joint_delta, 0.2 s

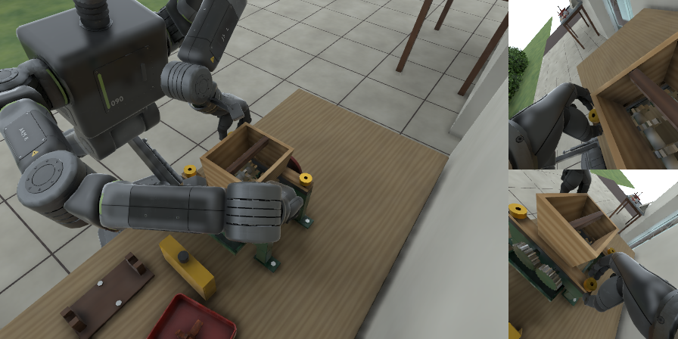R joints 102 15 -74 43 115 -93 -71, 614 -73 934, 0 0 -100, -24 97 0, 36, tips 15 21 124, 23 72 125, 6 72 125, -10 40 66, -21 39 59. L joints 143 4 -121 103 124 -97 168, 405 71 934, 0 0 -100, 0 -100 0, 36, tips 15 -21 125, 24 -72 125, 7 -72 126, -10 -40 66, -21 -39 59. Torso joints 176. Base. Camera 781 -344 1455, -39 53 -76, 78 62 3

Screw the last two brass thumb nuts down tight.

R508460500426499446412496t500505500i500496500m500496500r500501499l500501499 L497493489478535491539494t500494500i500504500m500505500r500500500l500500500 B500500500
